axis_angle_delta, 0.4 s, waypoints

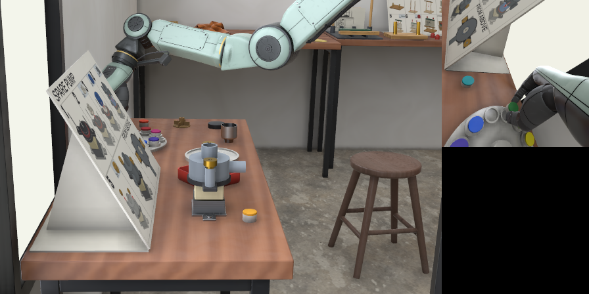R 737 -61 51, 1 1 -100, 57 82 1, 9, tips 20 36 148, 21 75 150, 8 53 77, -13 51 68. Base. Camera 331 1424 466, 9 -96 -28, -100 -10 2

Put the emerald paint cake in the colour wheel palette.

position: -0.3 -0.9 -0.6; rotation: -0.29 0.50 0.82 1.2; gripper: 0.0; thumb: 0.1 1.2 -0.3; index: 0.1 -1.0 -0.3; middle: 0.0 0.1 -0.1; ring: 0.0 0.1 -0.1
base: 0.0 0.0 0.0
